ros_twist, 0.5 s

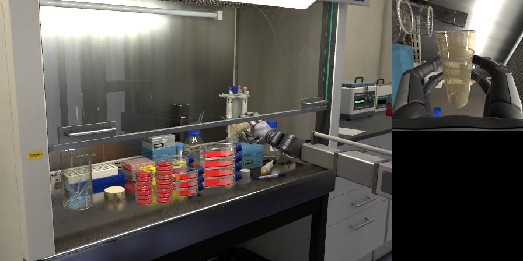R 1034 -175 989, 98 2 19, -19 23 95, 48, tips 18 -33 146, 18 31 146, -18 30 146, -18 -32 146. Camera -147 1070 1296, 75 -63 -19, -64 -77 1

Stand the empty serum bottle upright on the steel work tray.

twist: {linear: {x: 0.001, y: -0.022, z: -0.018}, angular: {x: 0.61, y: 0.09, z: 0.11}}
gripper: {position: 0.033}
thumb: {thumb_x: 0.000, thumb_y: 0.000, thumb_z: 0.000}
index: {index_x: 0.000, index_y: 0.000, index_z: 0.000}
middle: {middle_x: 0.000, middle_y: 0.000, middle_z: 0.000}
ring: {ring_x: 0.000, ring_y: 0.000, ring_z: 0.000}
